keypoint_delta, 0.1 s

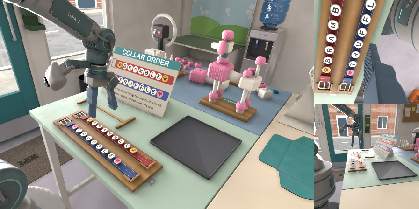R -202 397 616, -13 98 -14, -64 -19 -74, 75. Base. Camera 1370, 2 50 87, 100 -4 0

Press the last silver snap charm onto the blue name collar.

done
